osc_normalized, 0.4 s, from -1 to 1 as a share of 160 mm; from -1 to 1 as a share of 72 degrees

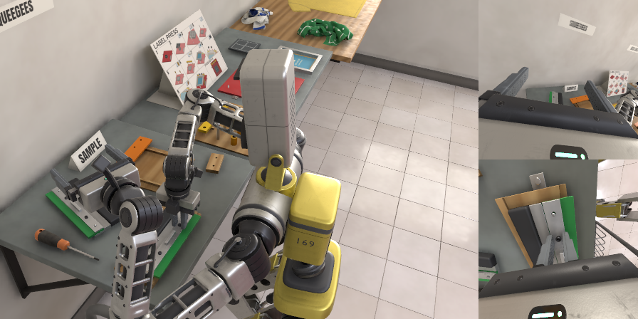R 292 42 896, 0 0 -100, -100 6 0, 18. L 398 259 1258, 86 -50 -7, -50 -87 2, 110. Base. Camera -77 853 1861, 19 -75 -63, -96 -29 5

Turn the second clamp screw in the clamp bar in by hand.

[0.000, 0.000, 0.000, 0.001, 0.000, 0.007, 0.94, 0.000, 0.000, 0.000, 0.000, 0.000, 0.000, -1.00, 0.000, 0.000, 0.000]
